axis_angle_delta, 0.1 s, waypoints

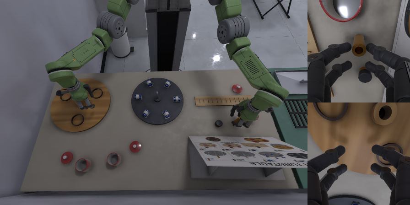R 487 -434 84, 0 0 -100, -96 -28 0, 43, tips 18 -30 147, 18 30 147, -18 29 146, -18 -30 146. L 583 321 57, 0 0 -100, 100 -7 0, 23, tips 18 19 146, 18 -20 146, -18 -20 146, -18 20 146. Base. Camera 829 -74 774, -43 -3 -90, 0 100 -3

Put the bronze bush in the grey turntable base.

right position: 0.0 0.0 0.0; rotation: -0.02 -0.12 0.99 0.5; gripper: 4.4; index: 0.0 0.0 0.0; middle: 0.0 -0.1 0.0; ring: 0.0 0.0 0.0
left position: 0.1 0.0 0.0; rotation: -0.88 -0.40 -0.26 0.2; gripper: 1.6; thumb: 0.0 -0.5 0.0; index: 0.0 0.4 0.0; middle: 0.0 0.4 0.0; ring: 0.0 -0.3 0.0
base: 0.0 0.0 0.0
